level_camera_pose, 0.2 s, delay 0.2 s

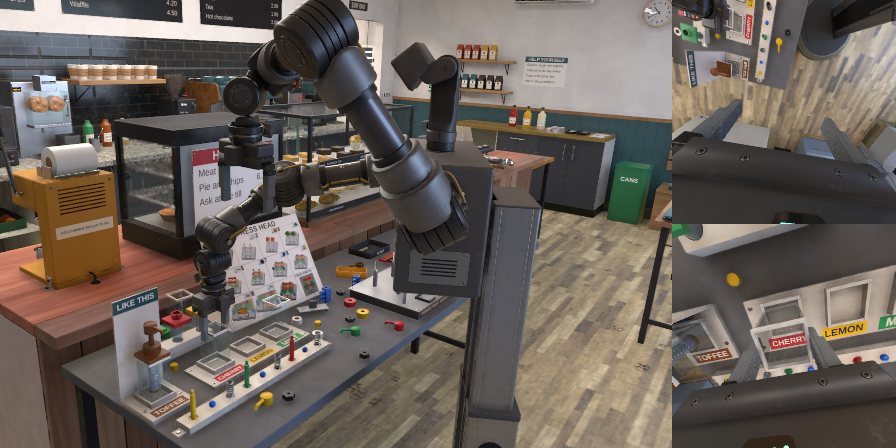R -306 740 1384, 0 100 -1, 60 0 80, 60. L -173 292 1109, 0 100 0, 80 0 -59, 110. Base. Camera 856, 1 29 96, 100 -3 0
R423685596500600499560500580060 L457573527500600500580500441110 B500500500

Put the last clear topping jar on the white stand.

R423685596500600500560500580080
